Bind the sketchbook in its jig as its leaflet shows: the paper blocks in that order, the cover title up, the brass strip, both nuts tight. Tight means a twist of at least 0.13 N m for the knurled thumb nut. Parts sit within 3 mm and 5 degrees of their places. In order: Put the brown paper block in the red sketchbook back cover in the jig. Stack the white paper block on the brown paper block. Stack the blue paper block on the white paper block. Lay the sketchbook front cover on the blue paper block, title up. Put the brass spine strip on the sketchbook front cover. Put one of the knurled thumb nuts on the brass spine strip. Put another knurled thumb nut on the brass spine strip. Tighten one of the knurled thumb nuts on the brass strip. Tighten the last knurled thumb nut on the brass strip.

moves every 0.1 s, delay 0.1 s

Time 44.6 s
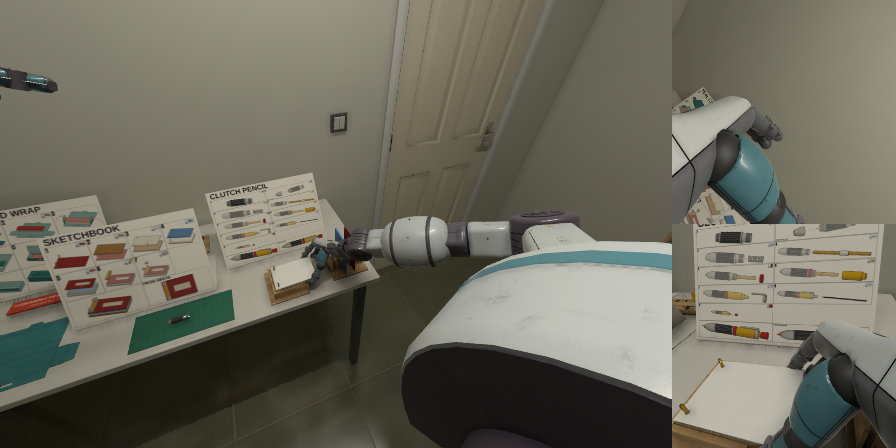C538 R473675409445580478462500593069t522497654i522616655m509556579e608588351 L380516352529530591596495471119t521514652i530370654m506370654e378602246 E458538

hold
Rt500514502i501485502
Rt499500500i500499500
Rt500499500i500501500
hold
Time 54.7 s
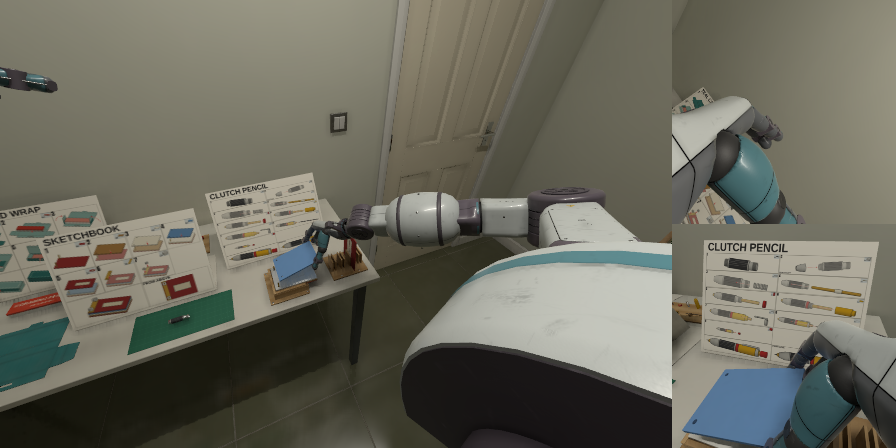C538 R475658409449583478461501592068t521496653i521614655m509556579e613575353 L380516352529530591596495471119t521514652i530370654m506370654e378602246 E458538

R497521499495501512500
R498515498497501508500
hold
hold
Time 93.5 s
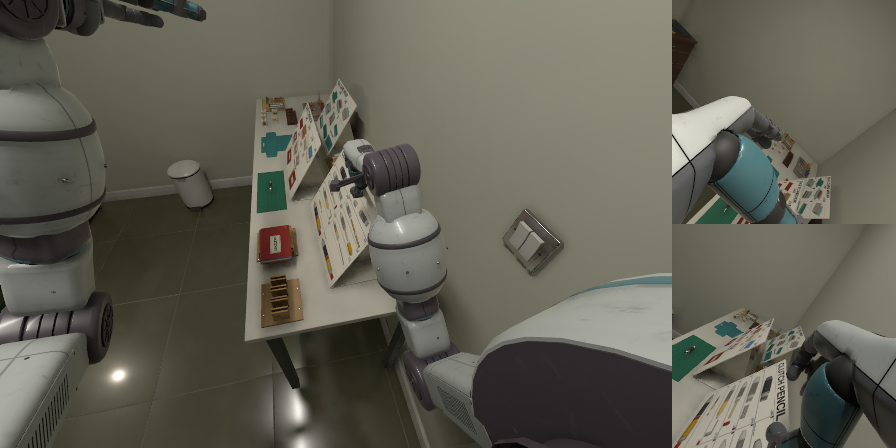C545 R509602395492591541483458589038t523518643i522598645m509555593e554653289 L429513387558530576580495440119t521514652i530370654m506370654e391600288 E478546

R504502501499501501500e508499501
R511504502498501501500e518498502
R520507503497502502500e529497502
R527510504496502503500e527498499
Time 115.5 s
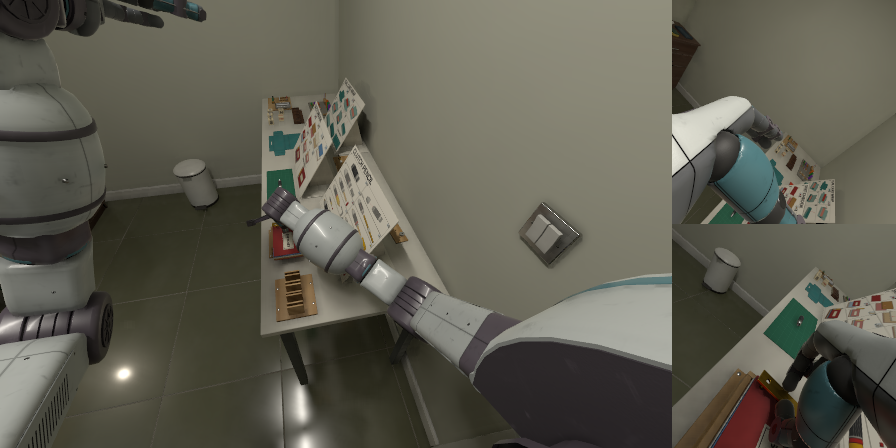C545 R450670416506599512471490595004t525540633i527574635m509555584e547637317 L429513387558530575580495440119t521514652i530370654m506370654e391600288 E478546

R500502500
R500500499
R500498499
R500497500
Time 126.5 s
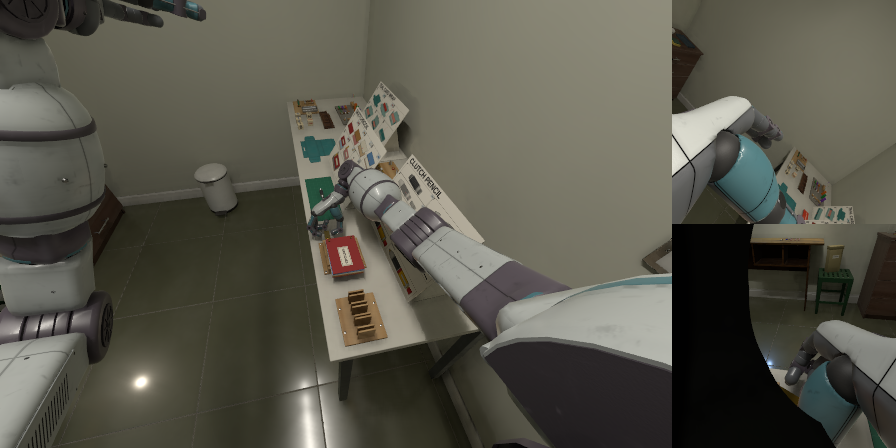C545 R490679410508585449401502488017t524532633i526584636m509555593e549608345 L429513387558530576580495440119t521514652i530370654m506370654e391599288 E478546

Rt500505500i500495500
Rt500504500i500495500
Ri501495500
Rt500501500i501495500
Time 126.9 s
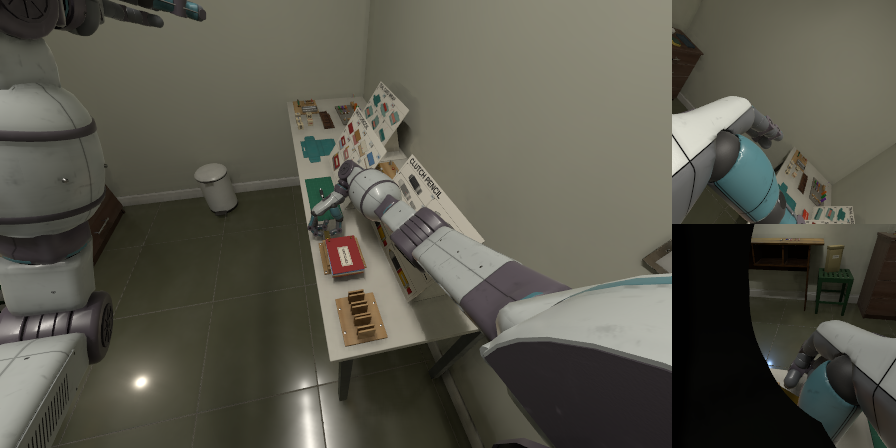C545 R490679410508585449401502488009t524537633i526578635m509555593e549608345 L429513387558530575580495440119t521514652i530370654m506370654e391599288 E478546

Rt500502500i501495500
Rt500503500i500495500
Rt500499500i500499500
Rt500501499i500498499m500500499
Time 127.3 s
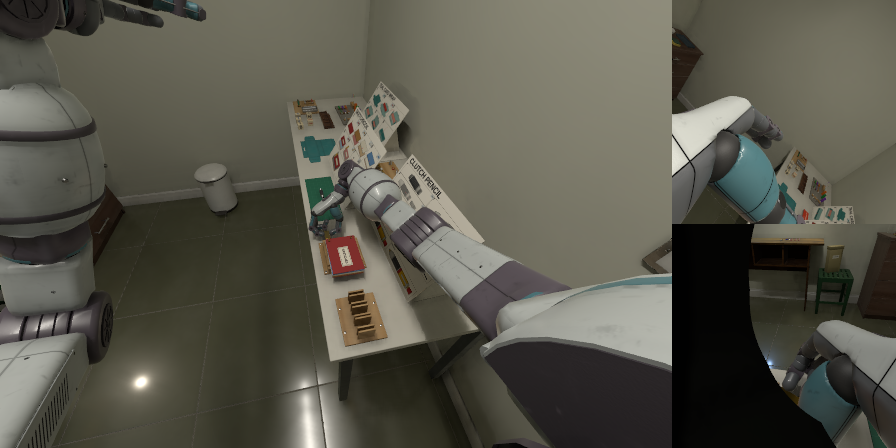C545 R490679410508585449401502488006t524538634i527574636m509555593e549608345 L429513387558530576580495440119t521514652i530370654m506370654e391599288 E478546

Rt501504498i501496497m500499496
Rt501507497i501494497
Rm500500496
Rt500504499i500496499m500500496
Rt500503500i500497500m500500496
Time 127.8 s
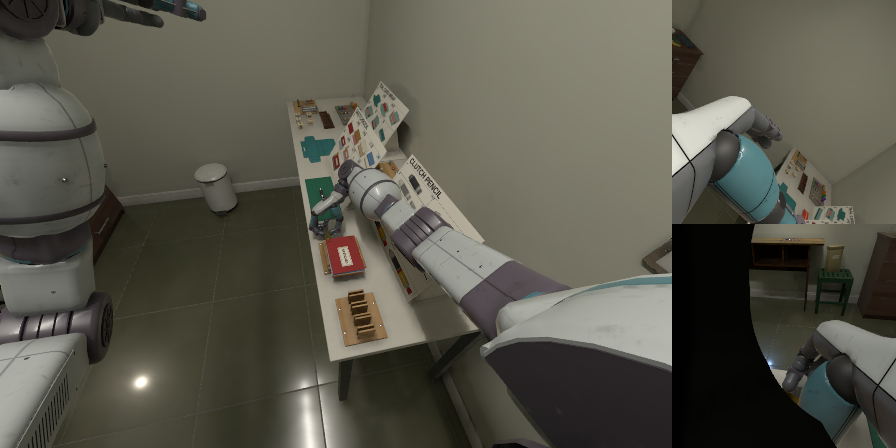C545 R490679410508585449401502488004t524539632i527572635m509554589e549608345 L429513387558530576580495440119t521514652i530370654m506370654e391599288 E478546

Rm500500496
hold
R500500500
R500498500
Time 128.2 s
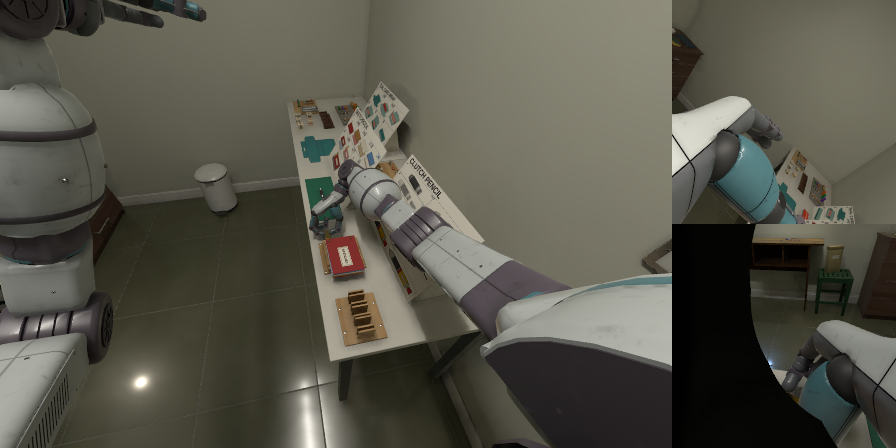C545 R490679410508585449401502488004t524539633i527572635m509554584e549608345 L429513387558530575580495440119t521514652i530370654m506370654e391600288 E478546

R500494501
R500489503501501500500i501497498m500500501
R500483504501503500500
R500479503502506499500t501505498i501495498
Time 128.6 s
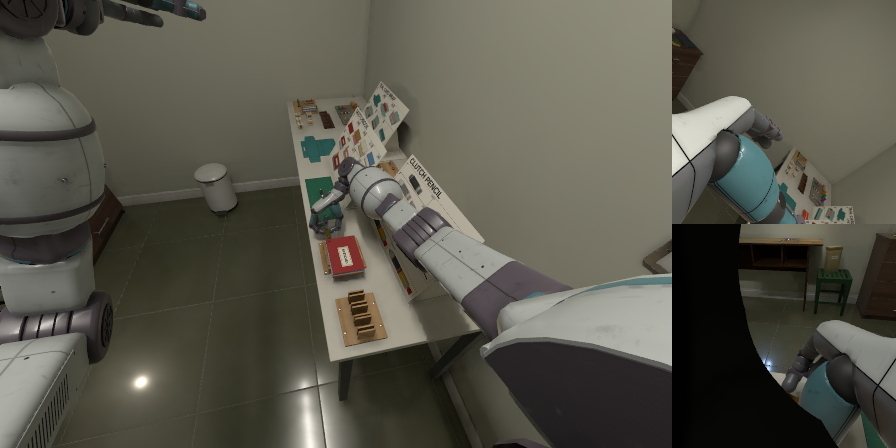C545 R490676411508586449401502489004t524539633i527572635m509554584e550608345 L429513387558530576580495440119t521514652i530370654m506370654e391599288 E478546

R501474503503509498500
R502471503504512498500t501506497m500500498
R502473502504514497500t501507497i501494497e533510489
R504479500505515497500t501508497m500501497
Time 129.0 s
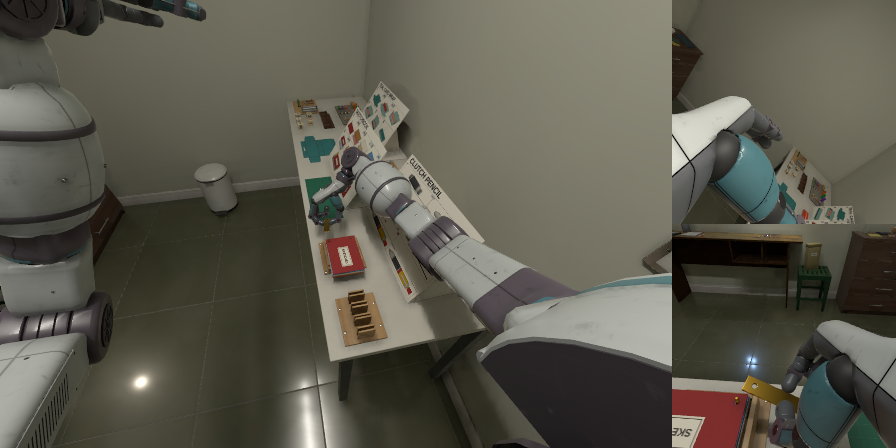C545 R490664412503588453400506505003t524539633i527572636m509554583e563613341 L429513387558530575580495440119t521514652i530370654m506370654e391599288 E478546

R505486497505516497500
R506490495505518497500t501509497i501493497m500501497
R506493494506519496500
R506492495506518496500
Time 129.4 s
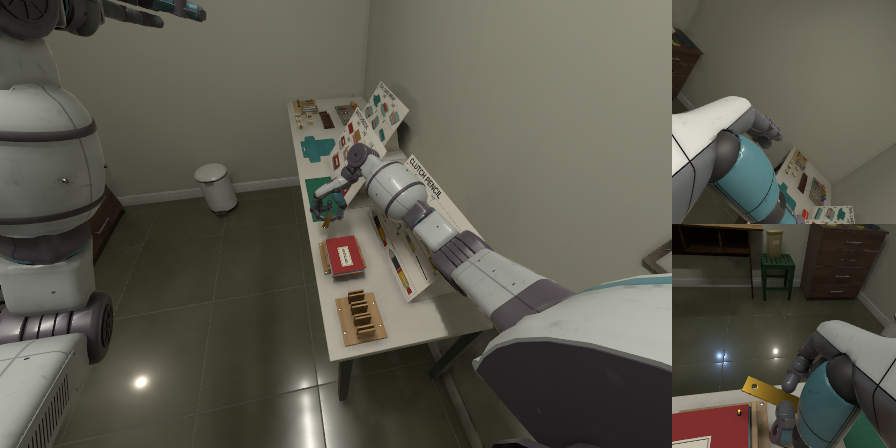C545 R491660411498591459404510526004t524539634i527571635m509555581e573617335 L429513387558530575580495440119t521514652i530370654m506370654e391600288 E478546

R507493494506518497500
R506493493506518497500
R507495493507518496500
R506495493507518496500
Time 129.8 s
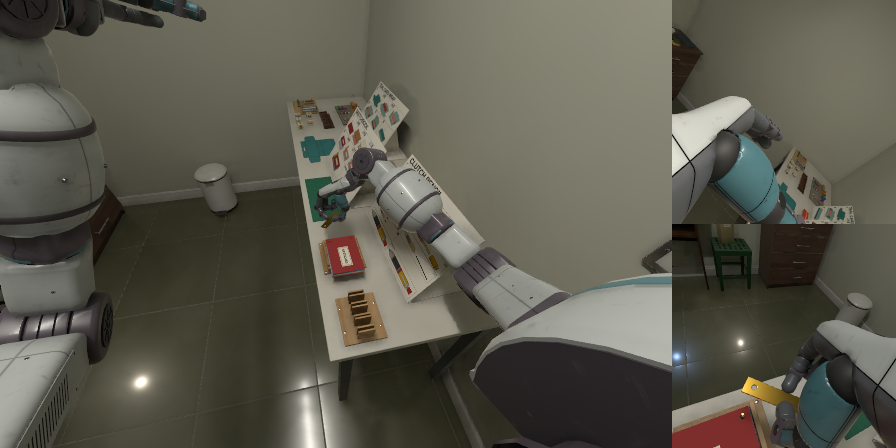C545 R493657409494595468415512551004t523539634i527571635m509556580e585622327 L429513387558530575580495440119t521514652i530370654m506370654e391600288 E478546

R507499493506518496500t502509495m500500499
R507502491506518496500
R508505491506518496500
R508507490507518496500
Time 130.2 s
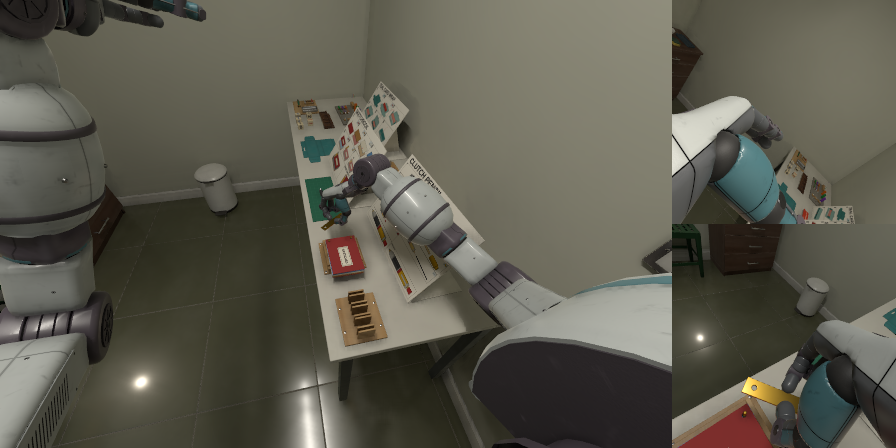C545 R496657406493597478431511572004t523539634i527571635m509556579e593625320 L429513387558530575580495440119t521514652i530370654m506370654e391600288 E478546

R508508490506518496500
R508508489506518495500
R508508490506518495500
R508509489507518495500
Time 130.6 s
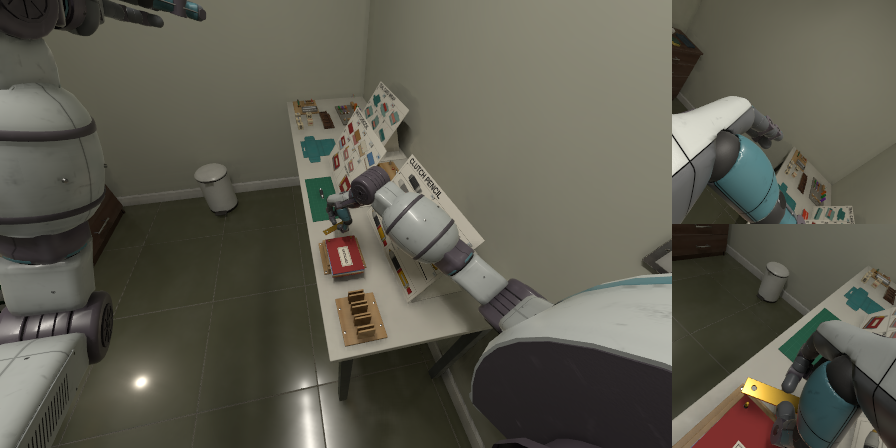C545 R500660403494599488452508588004t523539634i527571635m509556579e597630312 L429513387558530575580495440119t521514652i530370654m506370654e391600288 E478546

R507508490506517495500
R506507491506515496500
R505505494504512497500
R504505495503508497500
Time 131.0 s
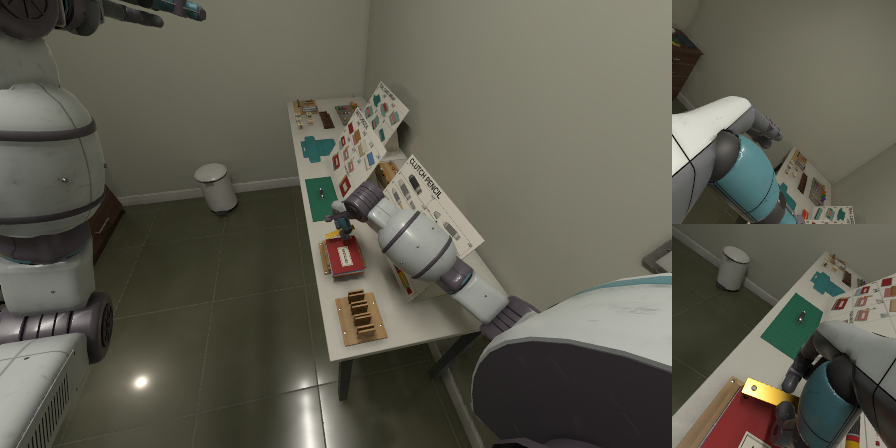C545 R503664399498600498476501597004t523539634i527571635m509556579e597636303 L429513387558530575580495440119t521514652i530370654m506370654e391599288 E478546

R502502498502504498500
hold
hold
hold
hold
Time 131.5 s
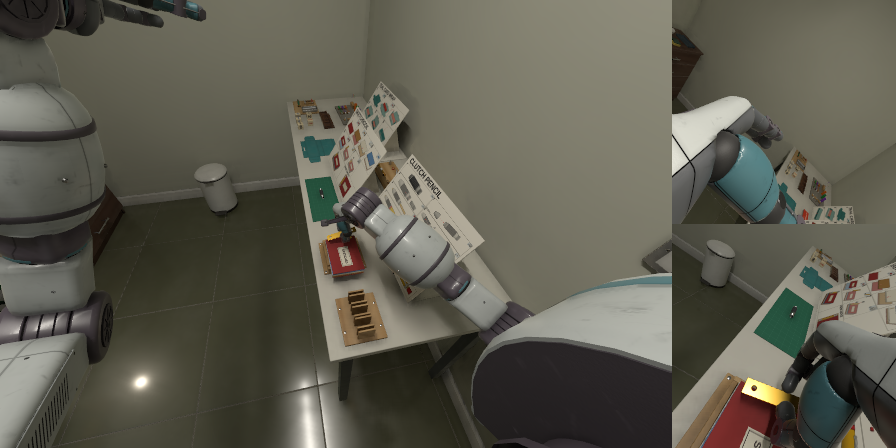C545 R504664399499600500479500598004t523539634i527571635m509556579e596637302 L429513387558530576580495440119t521514652i530370654m506370654e391599288 E478546

R500502500498501501500
R499504500496501503500
R499506501494502505500
R499506501493503506500
R500507501492503507500
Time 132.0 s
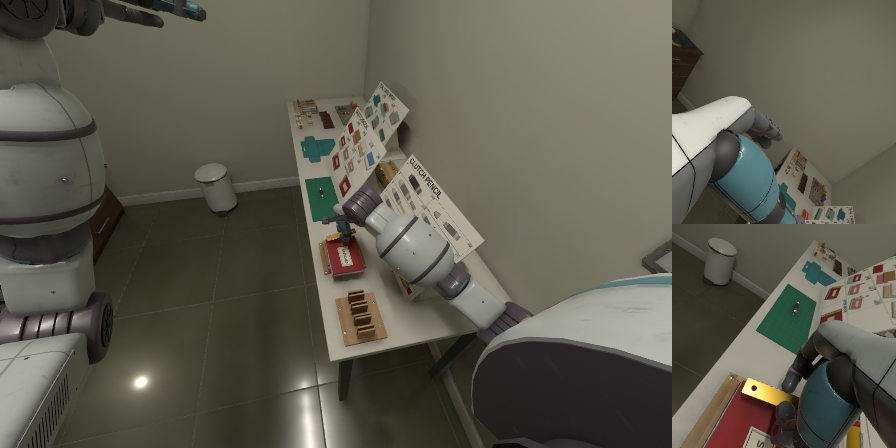C545 R503666399496600495481504598004t523539634i527571635m509556579e595637302 L429513387558530576580495440119t521514652i530370654m506370654e391600288 E478546

R500507501492503507500
R499506501494503506500t503510495i501494498
R499505501495503505500
hold
